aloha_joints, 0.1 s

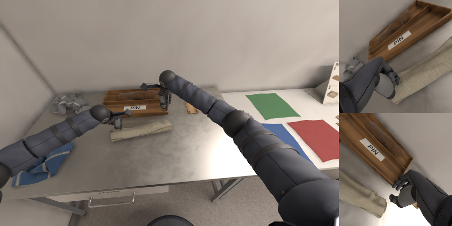R joints 67 8 -62 63 42 -80 38, 663 -26 977, -20 -3 -98, 97 13 -21, 20, tips 15 29 124, 21 64 126, 4 65 125, -13 65 122, -27 67 109. L joints 57 44 -72 95 40 -68 58, 596 217 911, -8 0 -100, -99 -7 8, 0, tips 22 -44 81, 17 -47 124, 6 -43 75, -10 -40 66, -22 -39 60. Torso joints 768. Base. Head -6 46. Camera 130 -8 1480, 69 -7 -72, -10 -100 0
[1.002, 0.771, -1.249, 1.657, 0.692, -1.184, 1.012, 0.00, 0.022, -0.044, 0.081, 0.017, -0.047, 0.124, 0.006, -0.043, 0.075, -0.010, -0.040, 0.066, -0.022, -0.039, 0.060, 1.169, 0.148, -1.074, 1.094, 0.741, -1.395, 0.664, 0.21, 0.015, 0.029, 0.124, 0.021, 0.064, 0.126, 0.004, 0.065, 0.125, -0.013, 0.065, 0.122, -0.027, 0.067, 0.109, 0.768, 0.000, 0.000, 0.000, -0.099, 0.801]

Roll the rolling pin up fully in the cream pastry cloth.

[0.981, 0.759, -1.253, 1.638, 0.668, -1.167, 1.026, 0.00, 0.022, -0.044, 0.081, 0.017, -0.048, 0.125, 0.006, -0.043, 0.074, -0.010, -0.040, 0.066, -0.022, -0.038, 0.059, 1.169, 0.148, -1.074, 1.094, 0.741, -1.395, 0.664, 0.21, 0.015, 0.029, 0.124, 0.021, 0.065, 0.125, 0.004, 0.065, 0.125, -0.013, 0.065, 0.122, -0.028, 0.067, 0.109, 0.768, 0.000, 0.000, 0.000, -0.100, 0.803]
